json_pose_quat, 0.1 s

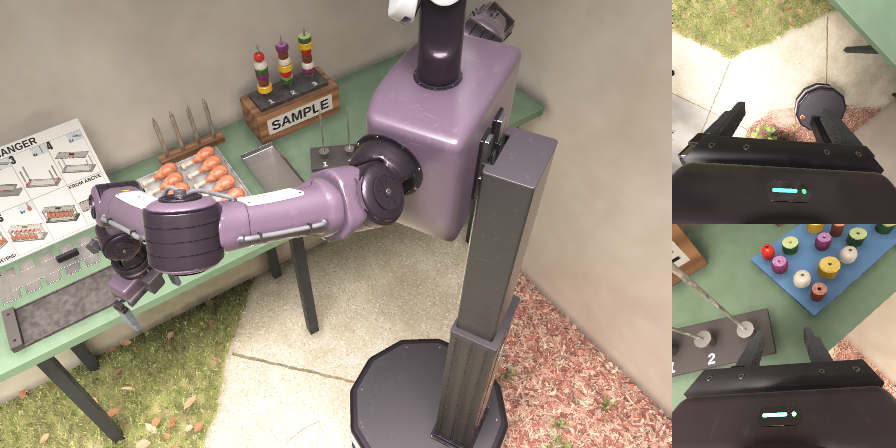R 328 -425 80, 31 -64 -70, -90 -43 0, 56. L 452 430 293, 0 0 -100, 0 -100 0, 110. Base. Camera -237 761 1245, 37 -54 -76, -86 -50 -7
{"right": {"position": [0.328, -0.425, 0.080], "rotation": [0.204, 0.780, -0.494, 0.327], "gripper": 0.056}, "left": {"position": [0.452, 0.430, 0.293], "rotation": [0.001, 1.000, 0.000, -0.001], "gripper": 0.110}, "base": [0.000, 0.000, 0.000]}

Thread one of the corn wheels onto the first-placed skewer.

{"right": {"position": [0.320, -0.462, 0.080], "rotation": [0.193, 0.795, -0.470, 0.331]}}
